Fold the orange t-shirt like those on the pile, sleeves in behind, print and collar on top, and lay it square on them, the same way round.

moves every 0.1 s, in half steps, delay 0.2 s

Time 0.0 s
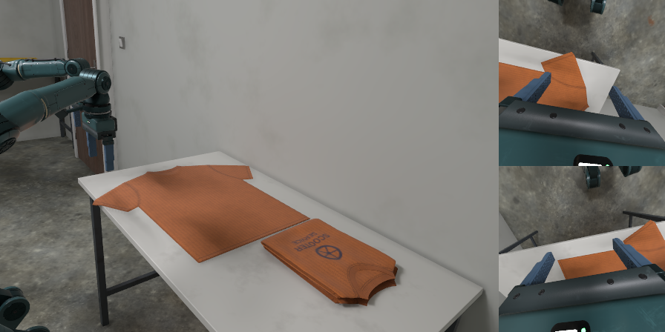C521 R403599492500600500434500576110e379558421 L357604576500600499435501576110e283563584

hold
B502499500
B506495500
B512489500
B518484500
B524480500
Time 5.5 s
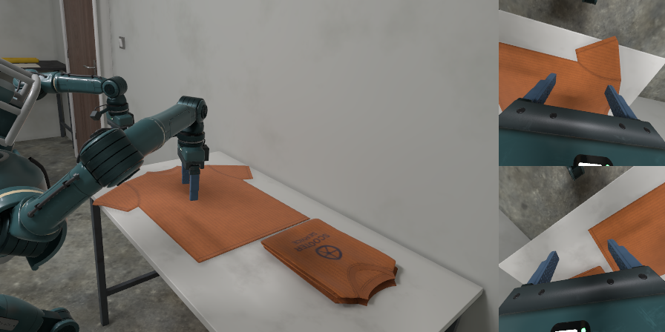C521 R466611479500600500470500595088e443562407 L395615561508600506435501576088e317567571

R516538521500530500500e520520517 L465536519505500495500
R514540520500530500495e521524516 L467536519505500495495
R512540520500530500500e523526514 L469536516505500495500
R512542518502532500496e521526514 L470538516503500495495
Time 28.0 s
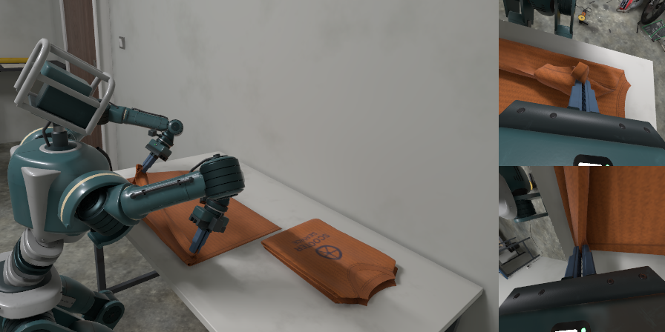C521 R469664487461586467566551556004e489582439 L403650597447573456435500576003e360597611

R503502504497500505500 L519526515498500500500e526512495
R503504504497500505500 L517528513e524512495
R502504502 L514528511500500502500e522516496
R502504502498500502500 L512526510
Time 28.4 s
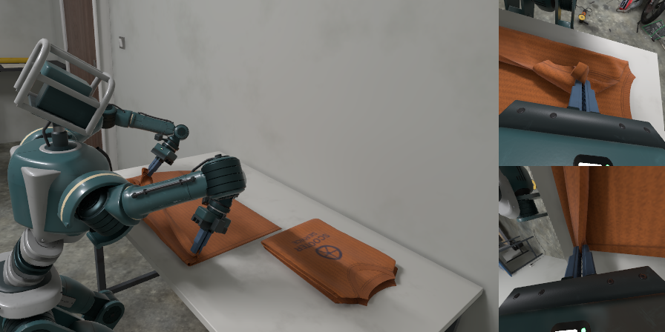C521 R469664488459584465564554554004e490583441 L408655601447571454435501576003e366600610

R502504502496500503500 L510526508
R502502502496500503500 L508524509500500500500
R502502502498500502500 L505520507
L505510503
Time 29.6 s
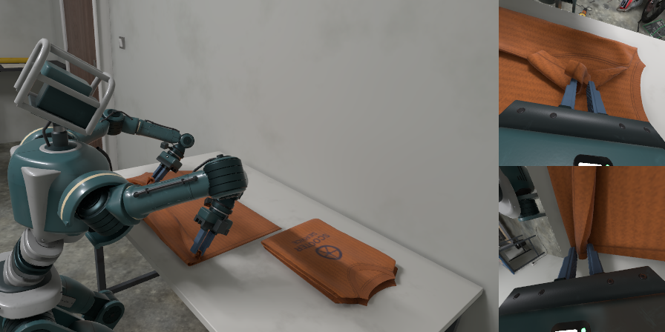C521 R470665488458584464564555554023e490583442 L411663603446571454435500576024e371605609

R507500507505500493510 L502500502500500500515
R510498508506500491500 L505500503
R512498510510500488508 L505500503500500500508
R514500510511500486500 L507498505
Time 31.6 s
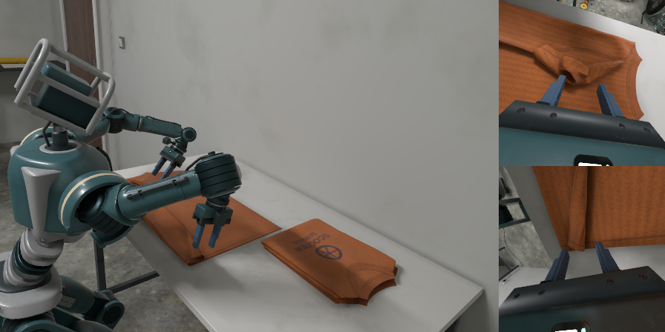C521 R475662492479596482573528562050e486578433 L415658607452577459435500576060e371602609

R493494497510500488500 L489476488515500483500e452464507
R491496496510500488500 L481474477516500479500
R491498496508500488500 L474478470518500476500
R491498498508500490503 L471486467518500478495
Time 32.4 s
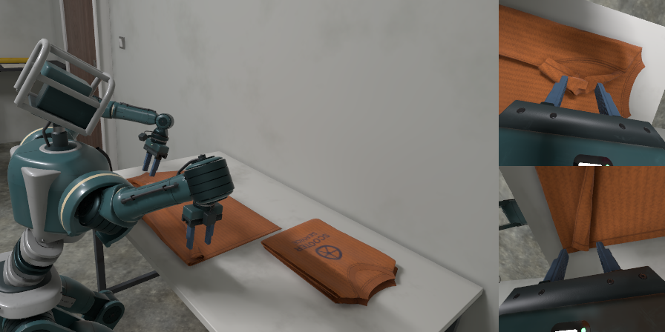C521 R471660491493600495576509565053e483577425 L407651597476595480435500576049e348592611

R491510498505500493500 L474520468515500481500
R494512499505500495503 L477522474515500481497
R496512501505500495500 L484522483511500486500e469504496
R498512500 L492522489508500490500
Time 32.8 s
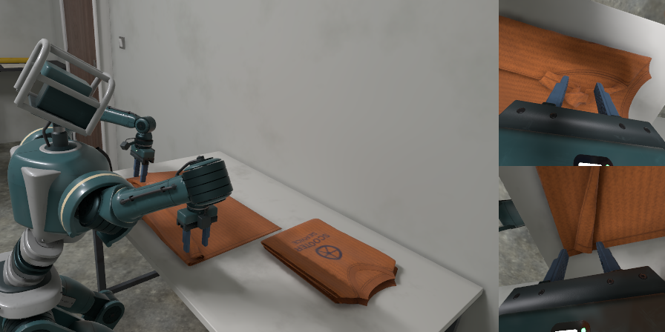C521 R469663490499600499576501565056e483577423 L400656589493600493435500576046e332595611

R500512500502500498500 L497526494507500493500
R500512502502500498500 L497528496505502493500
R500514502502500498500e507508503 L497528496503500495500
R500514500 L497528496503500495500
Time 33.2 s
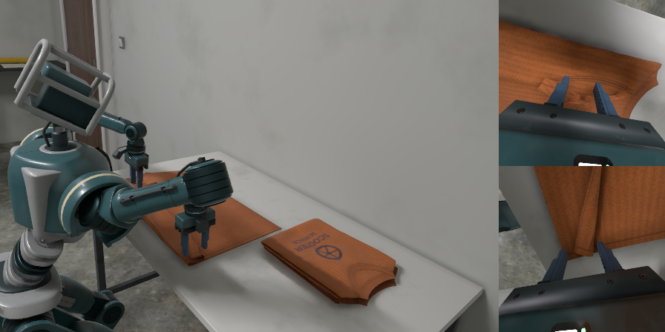C521 R469665491501600501576498565056e483578423 L399662587499600499435500576046e329597611

R502512500502500498500 L500524498503500495500
R502510502 L500520498503500495500
L500512498
L500504500
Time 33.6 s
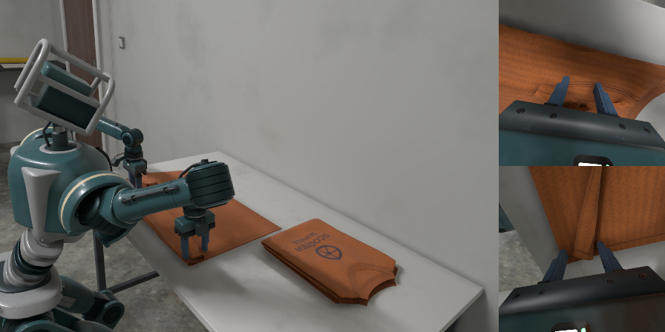C521 R469668491503600502576496565056e484579424 L399667587503600502435500576046e328599611

hold
R500500500
hold
R505502503 L505502505502500498500
R509502506 L512504510505500495500
R510502508502500498500 L517504513505500493500
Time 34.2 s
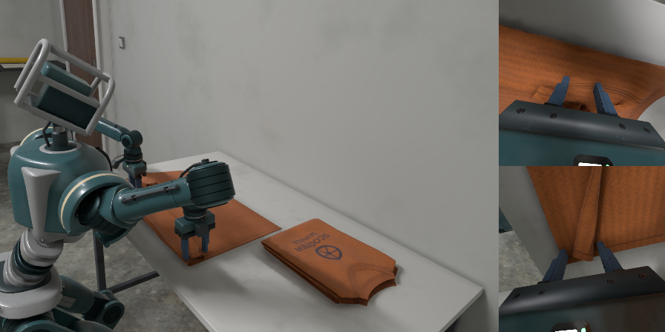C521 R470668491503600502576496565056e484579425 L399668587503600502435500576046e328599611

R512504510 L519504515507500493500
R514504511 L520502519507500493500
R517502513 L522502518506500491500
R517500513502500498500 L524500520506500491500
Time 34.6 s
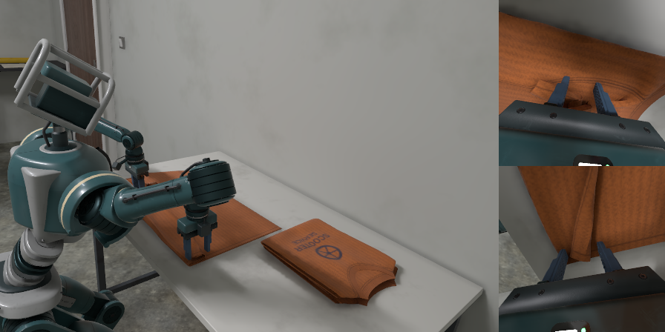C521 R472669493504600503576495565056e485579426 L402668590507600506435500576046e329599611

R517500513 L524500520507500493500
R517500515 L526500519507500493500
R517500515502500500500 L527500521507500493500e511494502
R517500515502500498500 L527500521507500493500e511494502
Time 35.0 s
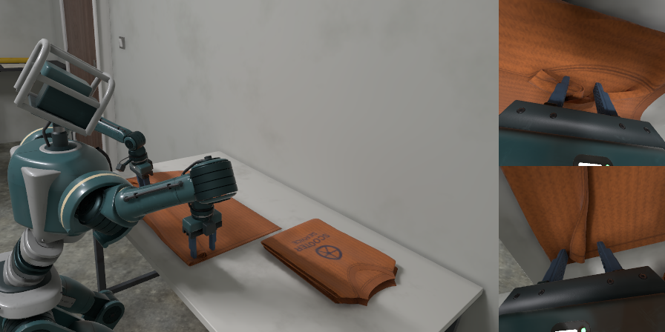C521 R476669496505600504576494565056e486579429 L408669595514598512435500576046e331600612

R517500513502500498500 L527500521506500491500e508496500
R517500513 L525500522507500493500
R517500513 L522498518507500493500
R514500511502500498500 L521500516507500493500
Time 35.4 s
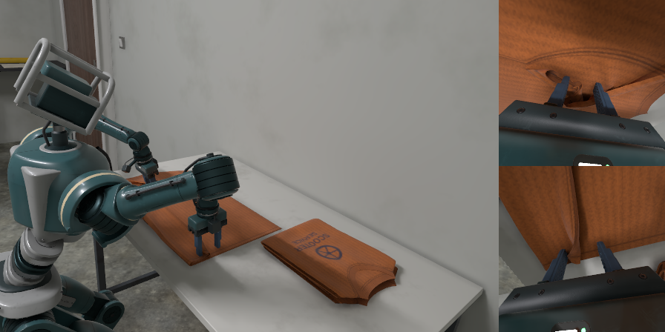C521 R479669499506600505576493565056e486578431 L413669599519597516435500576046e332599612

R512500512 L520500517505500493500
R512500510 L517498513503500495500
R510500508 L514500511503500495500
R505500503 L507500507
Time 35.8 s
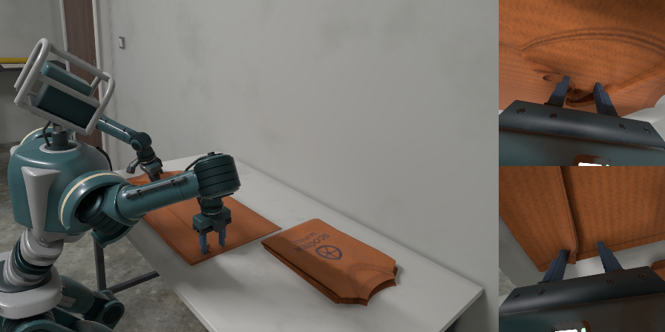C521 R483669502507600505576492565056e487578433 L418668603525595521435500576046e335599612

hold
L500500500
hold
hold
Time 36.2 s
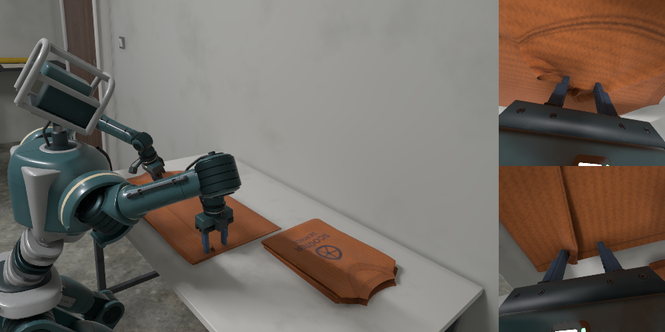C521 R484669503507600505576492565056e487578434 L419668605526594522435500576046e335599612

hold
R507500507 L510500508502500500500
R514500511 L520500519
R517500513 L525500522502500498500
R514500511 L524500520
R514500511 L522500520
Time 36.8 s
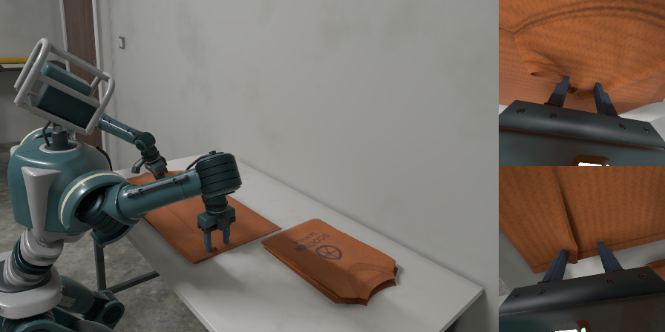C521 R486669504506600505576492565056e487578435 L422668607526594523435500576046e337599613

R515500513 L522500520502500498500
R517500513 L524500520
R514500511 L522498520502500498500e518492499
R512496510 L520490521
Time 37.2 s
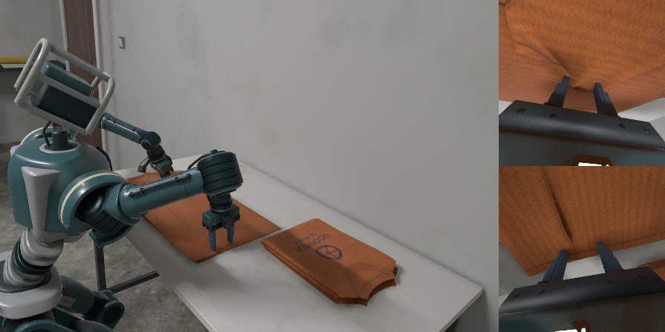C521 R489669508506600505576492565056e488579438 L428668612528593524435500576046e341600613

R509490506 L520480521504500497500
R509486506 L520476521504500497500
R510486508 L525474522504500497503
R512484508498500502500 L530474527504500497500
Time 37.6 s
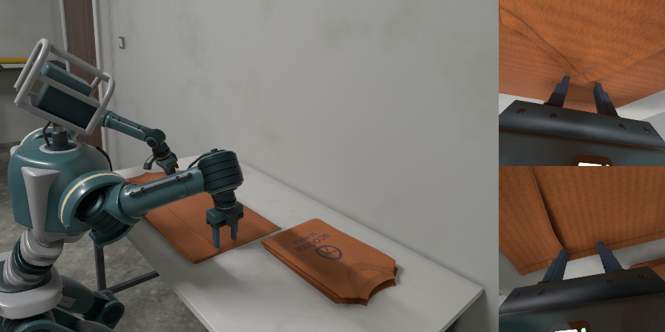C521 R492667509506600506576492565056e488578439 L432665617529592525435500576046e344598613

R512482508498500502497 L532476530502500498500
R512480510 L537478536501500496500
R510478508 L540480537503500495500
R509476506498500500500 L542482539505500495500e534492496
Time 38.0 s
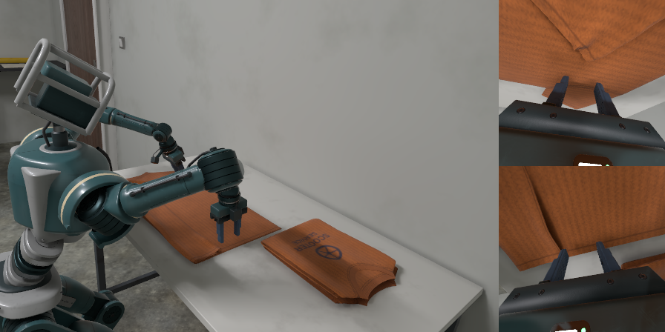C521 R494664511505600505576493565053e488578440 L438660623531591526435500576049e347597612

R509476506498500502500e500500502 L545482542
R512474508498500502500e500502502 L547484544504500497500
R509476506496500503497 L549490541503500495500
R509474506 L549494541505500495500
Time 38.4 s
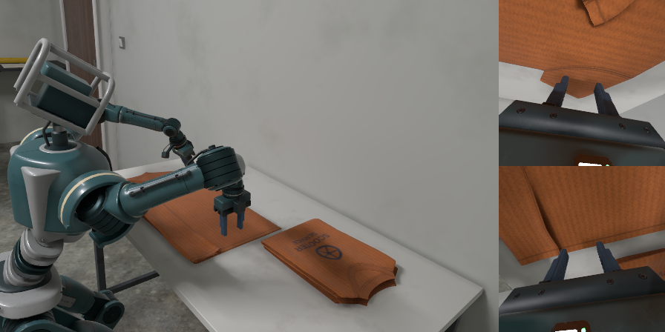C521 R496658513504600504576495565053e487577440 L449656633534590529435500576049e357596611

R507474505498500502500 L545500542505500495500
R507474505 L544504538505500495500
R507474505498500502500 L544508538505500495500
R505476503498500502500 L542510537505500495500
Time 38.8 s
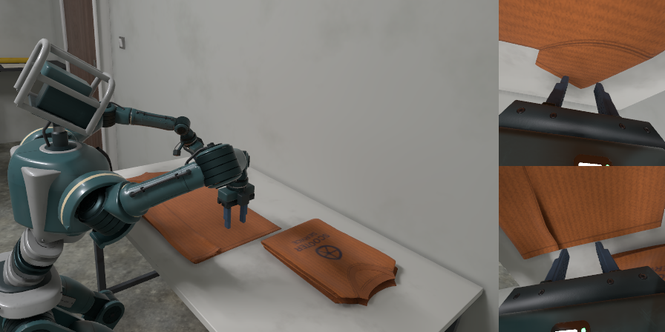C521 R498652514503600502576497565050e486575441 L459655642537587532435500576049e366599610

R505476503498500502500 L539512533503500495500e540514486
R505478503 L534516530503500495500
R503480504498500502497 L532516528503500495500
R502482502 L529516525504500497500
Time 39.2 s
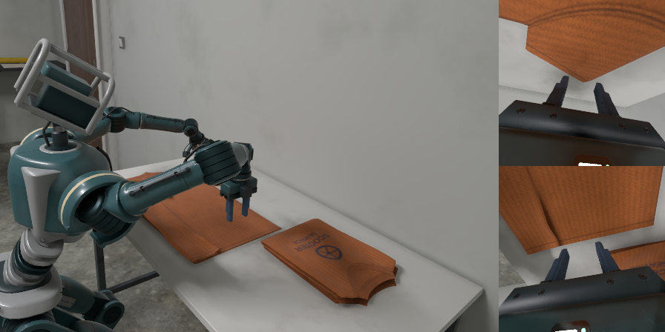C521 R499647515501600501576499565050e486574442 L467657649539586533435500576049e374602608

R502484500 L524514520504500497500
L514508511
R500498500
hold
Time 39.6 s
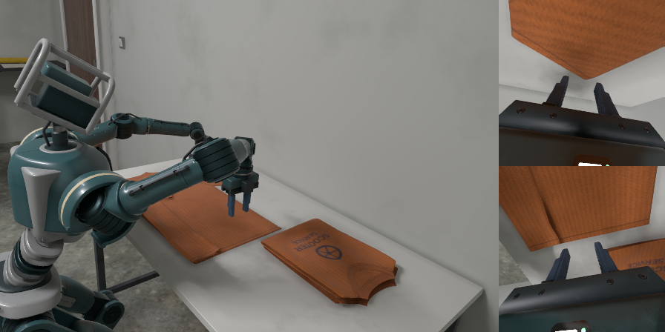C521 R499643515500600500576500565047e485573442 L473661654541584535435500576049e382607605

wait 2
R502500498
R505496495500502500500
R510492490502504500500
R513490485502506498500
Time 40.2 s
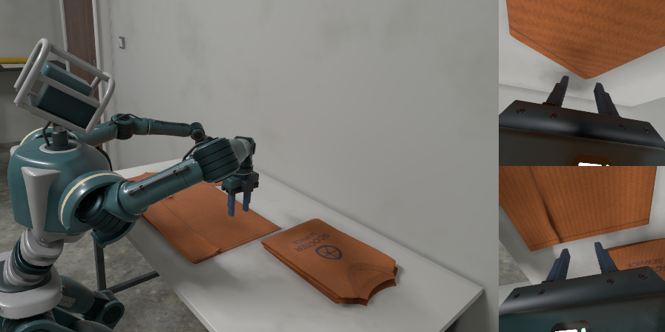C521 R500643515500600500576500565047e485573442 L473661655541584535435500576049e382607605

R519488480502508498500
R522484475504510497500e491494473
R526482468506512499500e487492466
R528478464508514498500e486494460
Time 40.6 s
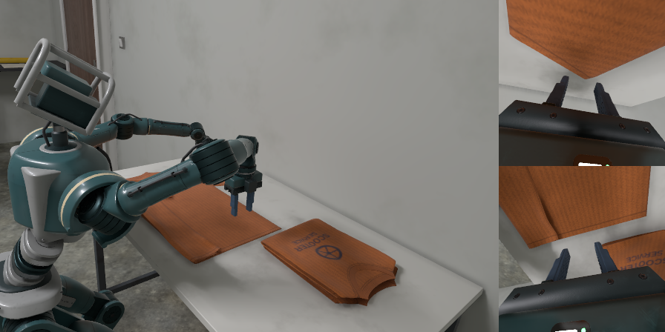C521 R503641512501600502579498562047e485573439 L473661655541584535435500576049e382607605

R531476459507516497500e483496454
R530476454508516498500e483500452
R529478452510516500500e482504449
R529478448512518500500e479506445
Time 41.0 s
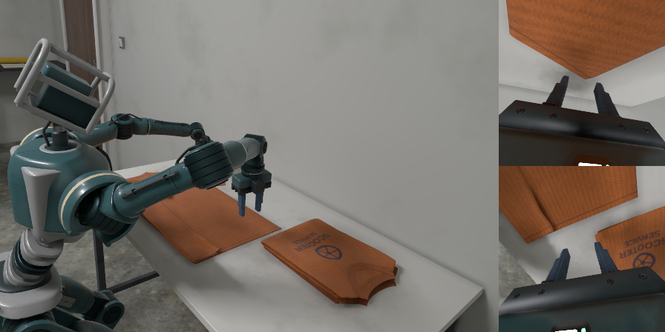C521 R509636504503600507585493553047e482572430 L473661655541584535435500576049e382607605

R526480446514518499500e479512443
R524484444515518501500e478518441
R522488445517518505500e478524441
R517492450520518506500e479530443
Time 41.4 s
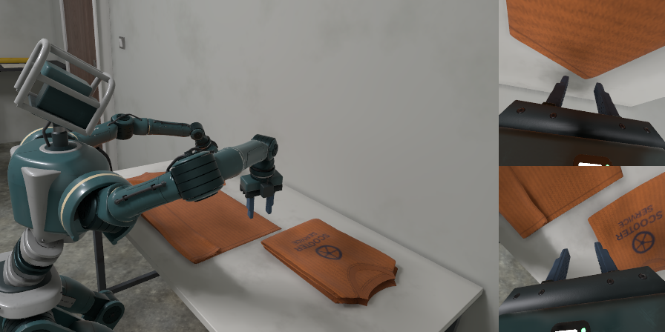C521 R516631491505598518592488538047e476575414 L473661655541584535435500576049e382607605

R514498455520516506500e479538445
R508504460522514508500e482544449
R504508469524512510500e485550454
R500512480524510510500e488556460
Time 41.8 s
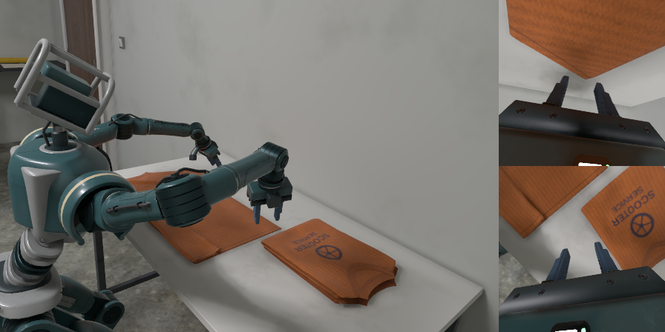C521 R520630480503595532596489524047e472583401 L473661655541584535435500576049e382607605

R498516492525506512500e494564467
R495518505527504513500e499566476
R489520518529500513500e503570483
R484518532529496511500e506572491
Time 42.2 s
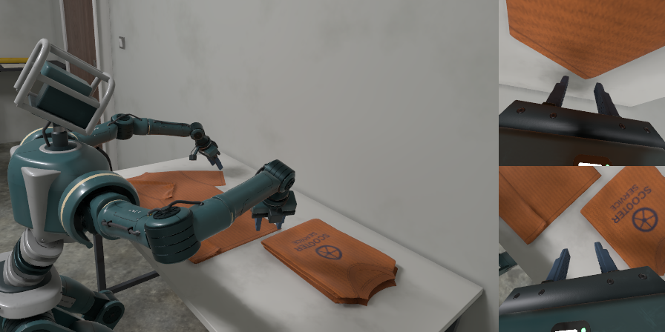C521 R520632476499588548598492516047e470594395 L473661655541584535435500576049e382607605

R480514547527492513500e515572505
R477510559527488513500e523572516
R474510568525484512500e529568525
R474506574522482510500e534558538
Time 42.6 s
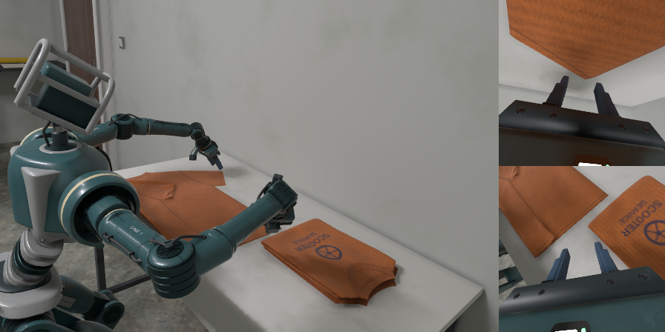C521 R517636484487573567598500519047e474613394 L473661655541584535435500576049e382607605

R473504581518480511500e538548548
R475512580514480510500e539540556
R479518581508478509500e544530567
R483526579499478506500e543520573
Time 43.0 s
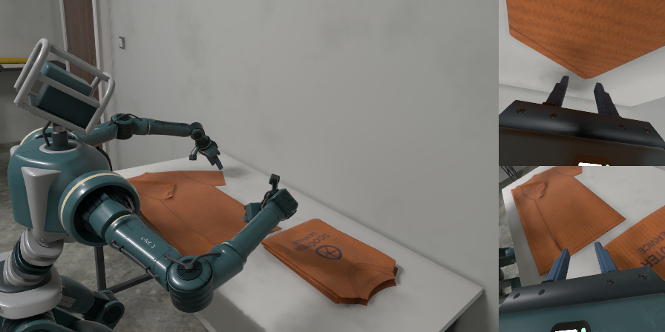C521 R511638498473561575595504531047e480623402 L473661655541584535435500576049e382607605

R486532576495478505500e542510580
R487538570490478502500e538498578
R490538565485480497500e534488579
R493534558480482494500e530478580
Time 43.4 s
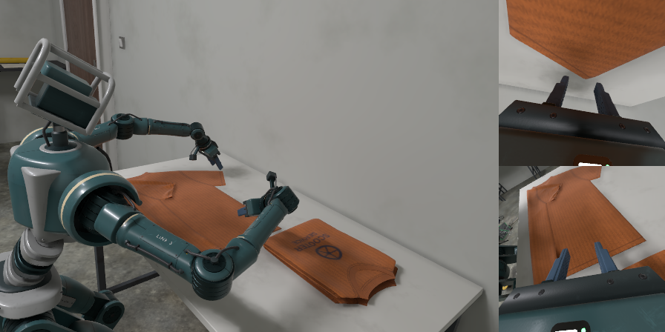C521 R507644518455559568587510549047e491627423 L473661655541584535435500576049e382607605

R495530550480482490500e525468577
R500524543479482486500e518462572
R505516538477484484500e514454573
R510510531476486482500e509450568
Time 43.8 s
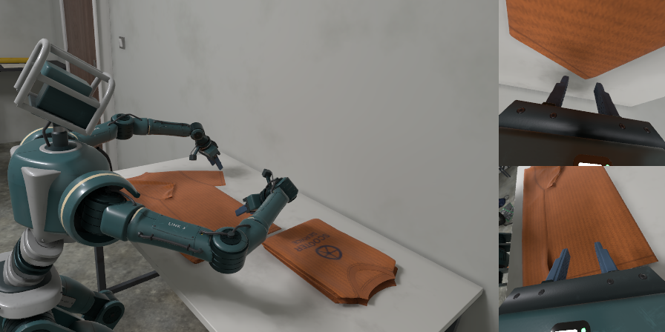C521 R505652531450570551579513560047e496621440 L473661655541584535435500576049e382607605

R517504523477488478500e504448560 Le500500500
R522496518477490476500e499446559
R527490511477494476500e493444550
R530484506479494476500e490446545
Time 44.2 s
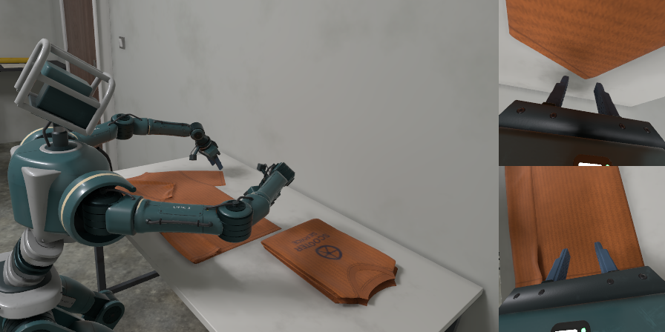C521 R508653537457585532574512566047e497610455 L473661655541584535435500576049e382607605

R533476502481496475500e487446539
R535470499483498477500e487448539
R534468497483500477500e484452534
R532468496486500478500e485458529
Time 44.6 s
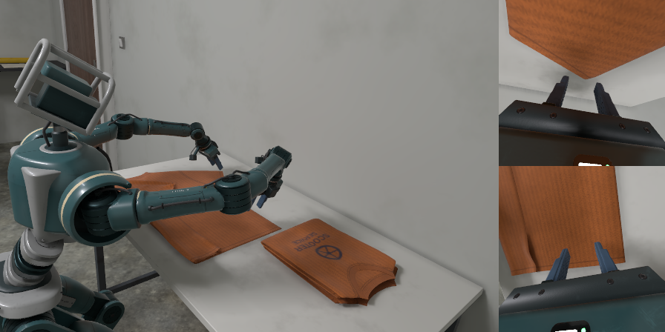C521 R514649538473595517574509567047e494598464 L473661655541584535435500576049e382607605

R529464494486500480500e482462522
R527466493488500482500e484464521
R524468495491502483500
R520472496493502485500
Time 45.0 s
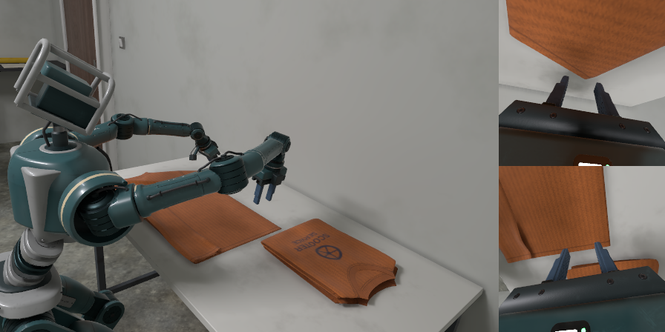C521 R521642537489599506575505566047e490589469 L473661655541584535435500576049e382607605

R515476495494502489500
R511482496495502493500e489484508
R507488497497500494500
hold
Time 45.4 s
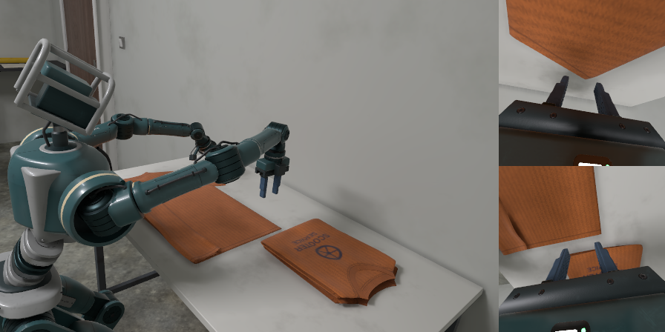C521 R525636536498600501576501565047e488585472 L473661655541584535435500576049e382607605

hold
hold
R500502502
R503510504 L500502502
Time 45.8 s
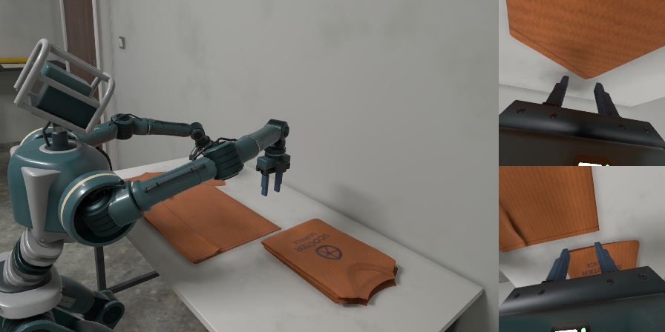C521 R526635536500600500576500565047e488584472 L473661655541584535435500576049e382607605

R505520505 L500506502
R505528505 L502508502
R507532507 L502508502
R508536509 L500508500
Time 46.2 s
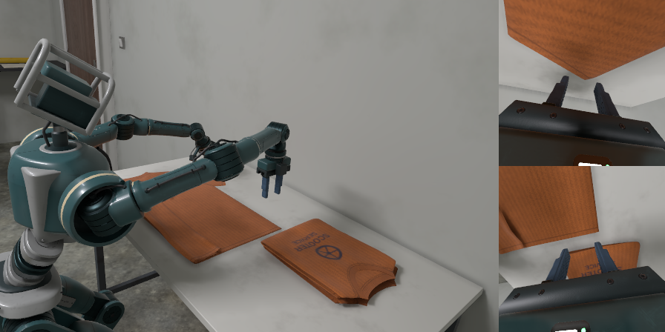C521 R527639537500600500576500565047e488586473 L473662655541584535435500576049e383608604

R508540509 L500510502
R507542507 L500512502
R507544507 L502512502
R505544507 L502510502
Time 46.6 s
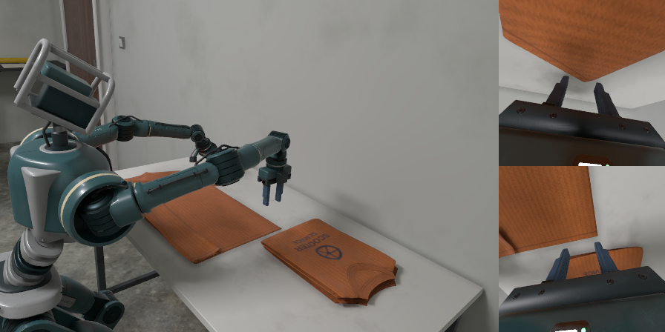C521 R528647539500600500576500565047e489591475 L473664655541584535435500576049e383609604

R505546505 L500512502
R505546503 L500512502
R503544504 L501510504
R503542504 L503510504
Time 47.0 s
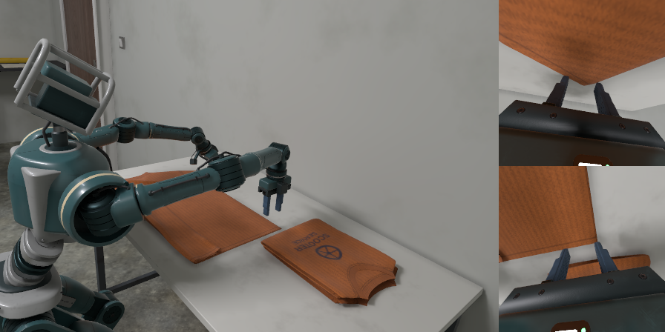C521 R529656540500600500576500565047e490595476 L473667656541584535435500576049e384611604

R502540502 L500510502
R502538502 L500510502
R500534500 L500508502
R500530500 L502508500
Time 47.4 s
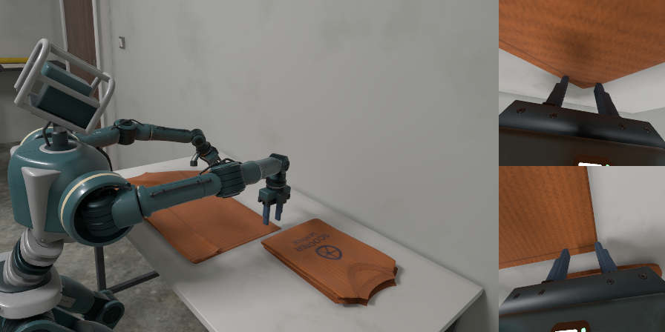C521 R530667540500600500576500565047e491601478 L474669657541584535435500576049e385613603

R500524500 L500506502
R500514500
L500506500
hold
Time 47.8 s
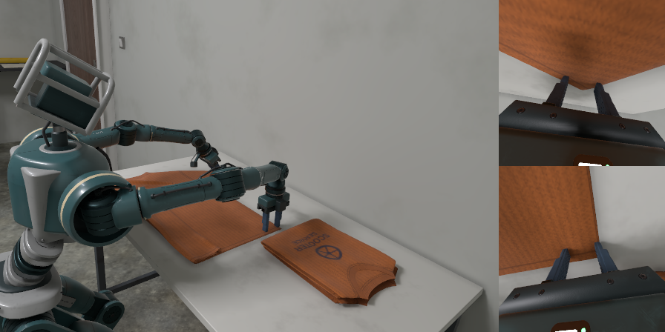C521 R530671540500600500576500565047e491603478 L474669657542584535435500576049e385613603

hold
R500504500500500500493 L500506500500500500494
R498504498500500500490 L500506500500500500490
R495504497 L500506500500500502500
R497504496500500500493 L500506500500500502493
R497506496
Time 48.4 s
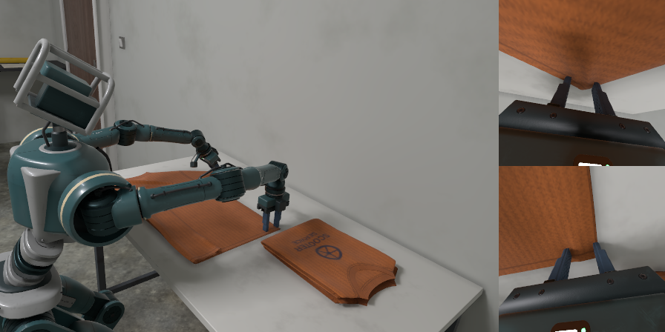C521 R530671540500600500576500565037e491603477 L474669657542583535435500576039e385613603

R497506496500500500496e500490498 L500506502500500502496
R495504495e502490498 L500506500
R495506497500500500495 L500506500498500500494
R497506496 L502506500
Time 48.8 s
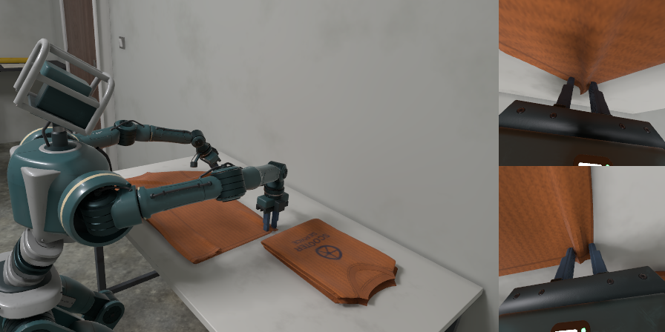C521 R529671540500600500576500565027e491601477 L474669656542584536435500576029e385613603

R497504496498500500495 L500506500500500502495
R495506495
R495506497500500500495 L500506500500500500495
R495504497
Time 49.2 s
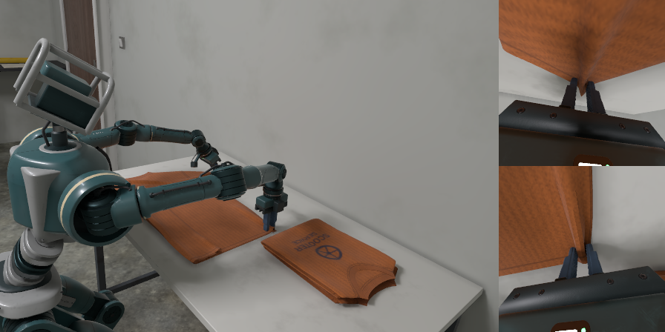C521 R528671539500600500576500565017e492600475 L474669656542584535435500576018e385613603

R495506497500500500494 L500506500500500502494
R495506493500500502494 L500506500500500502494
R492506491 L502506500
R495506495498500500500
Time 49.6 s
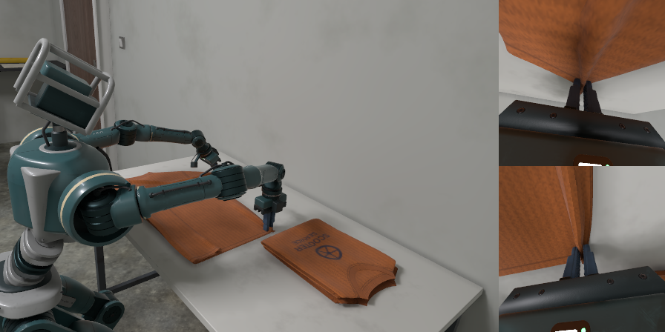C521 R527671538500600500576500565005e492600474 L474669656542584536435500576005e385613603

hold
hold
hold
hold
